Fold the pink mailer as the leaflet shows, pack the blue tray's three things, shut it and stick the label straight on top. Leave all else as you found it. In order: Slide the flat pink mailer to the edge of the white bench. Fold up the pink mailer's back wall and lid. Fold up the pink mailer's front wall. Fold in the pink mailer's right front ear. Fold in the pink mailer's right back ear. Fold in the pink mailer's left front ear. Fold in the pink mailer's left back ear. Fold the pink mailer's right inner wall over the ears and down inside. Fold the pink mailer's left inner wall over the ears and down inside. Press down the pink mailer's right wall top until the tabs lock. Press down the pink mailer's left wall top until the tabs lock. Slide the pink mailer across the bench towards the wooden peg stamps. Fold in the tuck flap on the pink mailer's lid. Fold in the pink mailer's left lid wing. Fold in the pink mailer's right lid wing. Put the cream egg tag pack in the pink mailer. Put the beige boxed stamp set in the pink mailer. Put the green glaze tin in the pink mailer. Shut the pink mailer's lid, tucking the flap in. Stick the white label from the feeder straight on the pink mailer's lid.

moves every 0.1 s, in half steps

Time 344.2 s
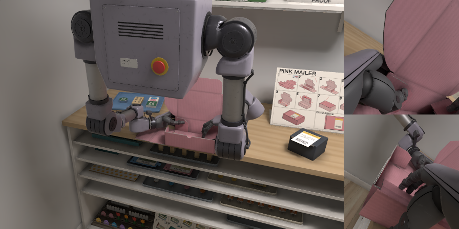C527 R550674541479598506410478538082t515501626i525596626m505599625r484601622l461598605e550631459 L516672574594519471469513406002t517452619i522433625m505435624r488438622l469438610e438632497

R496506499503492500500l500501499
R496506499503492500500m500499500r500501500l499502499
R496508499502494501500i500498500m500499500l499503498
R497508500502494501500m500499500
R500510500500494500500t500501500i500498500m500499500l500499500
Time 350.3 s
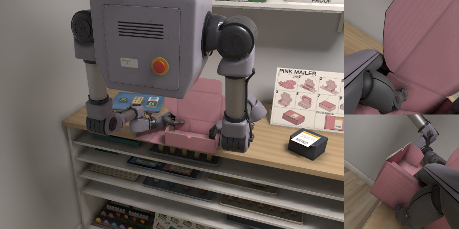C527 R555681541479598500405480522002t517546619i522563625m505562624r486579621l464584610e554630467 L516672574594519471469512406002t516452619i522433625m505435624r488438622l469438610e437631497

Rr500494500
Rr500494499
Rr500495499
Rr500495500
hold
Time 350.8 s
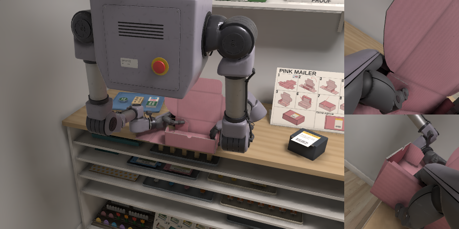C527 R555681541480598500405480522002t517547619i522563625m505563625r487570620l464583610e554630467 L516672574594519471469513406002t518452620i522433625m505436624r488438622l469438610e437631497

R495528494r500496500
R495532494r500496499 Lt502473483m500510496r500505498
hold
Rr500497500
hold
hold
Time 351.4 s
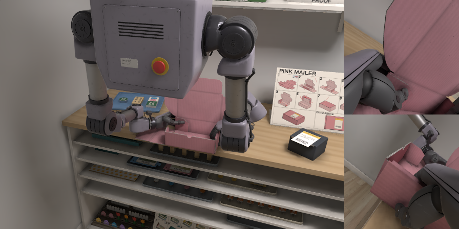C527 R556682541480598500404481522002t517547618i522564626m505563625r488564620l464583610e554630468 L516672574594519471469513406002t518452620i522433625m505435624r488438622l469438610e437631497

R497502498500500500500t503524486r500497500
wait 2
Rt503526484r500497499
hold
R500500497
Lt501473483
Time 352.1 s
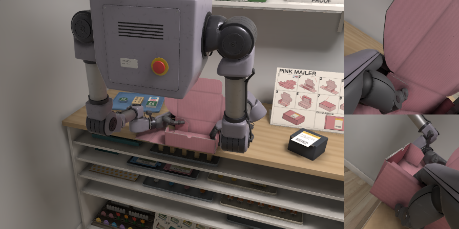C527 R555681541480598500404481522002t517546619i522563626m505563625r488562621l464583610e554630467 L516672574594519471469513406002t517452620i522433625m505435624r488438622l469438610e438632497

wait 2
Rt502518491i499483494m500492497r500498500
Rt500504498i500496499m500498499r500499500
Rt500499500i500501500m500501500r500501500
Rl500501500
Rm500501500r500501500l500502500
Rt500499500i500501500r500502500
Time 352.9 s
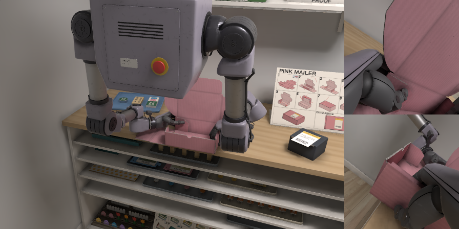C527 R555681541480598500404481522006t517544620i522566626m505564625r488563621l464584610e554630467 L516672574594519471469513406002t517452620i522433625m505435624r488438622l469438610e438632497

Rt500497500i500503499m500504499r500504500
Rt500496500i500504499m500504499l500501500
Rr500502500
Rt499494502i500501500m500500501l500501500
R500504497498500499500t499491504i500499501
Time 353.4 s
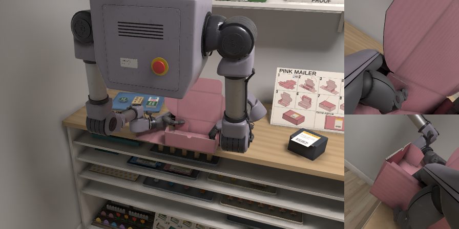C527 R555681541480598500404481522015t517539620i523570625m505568625r487567621l464586610e554630467 L516672574594519471469513406002t517452620i522433625m505435624r488438622l469438610e438632497

R497506498497500493500t498490504r500500501
R491504499497502490500t499492503i500498500
R491492499496502488500
R496484499497500490500t500497501l500498500
R497486500497500493500t500498500l500500499
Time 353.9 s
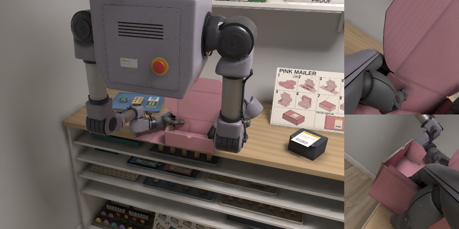C527 R554680541487599497403488523024t515528624i522567625m505567626r487567622l464586610e550630468 L516672574594519471469513406002t517452620i522433625m505435624r488438622l469438610e438632497

Rl501497499
Lt500473483
Rt500502500i500497500m500497500r500497500l500499500
Rt500504500i500495500m500494500r500495500l501497500
Ri500495500r500494500l501494500
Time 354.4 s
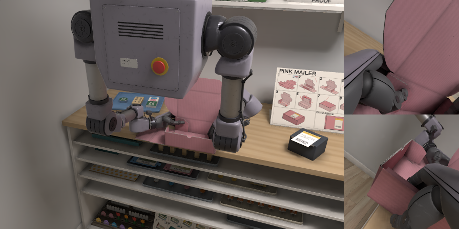C527 R554679541488599497403490523019t515529624i522564625m505563626r488564622l465582609e549630469 L516672574594519471469512406002t516452620i522433625m505435624r488438622l469438610e438632497

Rt500504500i499495500m500494500r500494500l501495500
Rt500503500i500495500m500494500r501494500l501495500
Rt500503500i499494500m500494500r501494500l501494500
Rt500504500i500500499m500499499r501494500
Ri500501499r500496500l501495500
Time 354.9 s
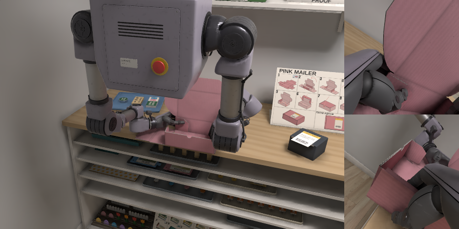C527 R554679541488599497403489523010t515535624i522560625m505558626r488556623l467573609e549630469 L516672574594519471469512406002t516452620i522433625m505435624r488438622l469438610e438632497

Rt500504500r500500499l501495500
Rt500504500l501495500
Rt500504500i500501500l501495500
Rt500502499l501495500
Rt502518493i499491497m500494498r500497499l501493500
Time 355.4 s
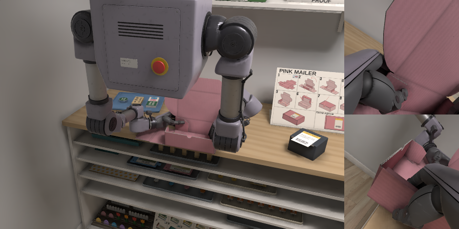C527 R554679541489599497403490523008t515538624i522561625m505559625r488558622l468565609e549630469 L516672574594519471469512406002t516452620i522433625m505435624r488438622l469438610e438632497

Rt504533482i499482493m500490495r500494498l502491500
Rt506540476i498478491m500487494r501493497
Ri498479491r501492497l501495500
hold
Ri498479490l500497499
Rl500497499
Rl500497499 Lt500473482m500511496r501504499
hold
R498500499l500498500
hold
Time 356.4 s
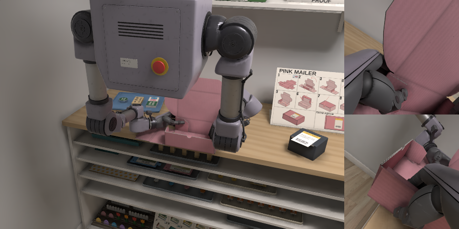C527 R554679541489599497403490523003t515541623i522559624m505558625r488557622l470556610e549630469 L516672574594519471469512406002t516452619i522433625m505435625r488438622l469438610e438632497

hold
R498504499
R500510497
R500514497
R500520497
R500524497
R499528494t506538476r500494498
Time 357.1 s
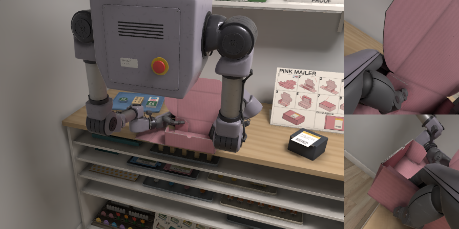C527 R554680541488599497403489523003t516541623i522559624m505558625r488557622l470556610e549630469 L516672574594519471469512406002t516452619i522433625m505435625r488438622l469438610e438631497

R499532494
R499536494
Lt504473483r501507498
R497532493
hold
hold
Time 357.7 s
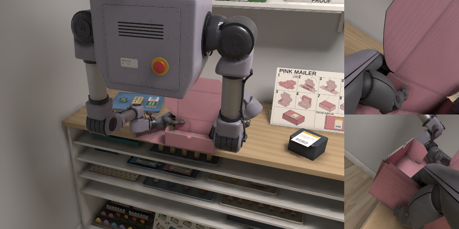C527 R555681541488599498403489522002t516542622i522560624m505559625r488558622l470557610e549630469 L516672574594519471469513406002t517452620i522433625m505436624r488438622l469438610e437631497

R497532493497502498500
R496532492496502495500
R496534492495502494500
R495536489495502494500
R495536489495502494500
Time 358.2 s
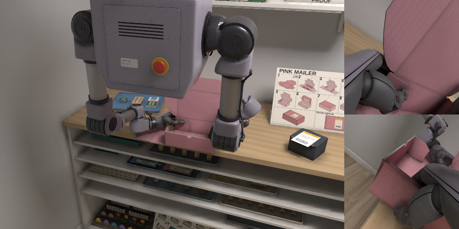C527 R555681541492600497403493522002t516542622i522560624m505559625r488558622l470557610e547630469 L516672574594519471469513406002t517452620i522433625m505436624r488438622l469438610e437631497

R496536488495502494500
hold
hold
hold
R497524490
R499514492498502499500
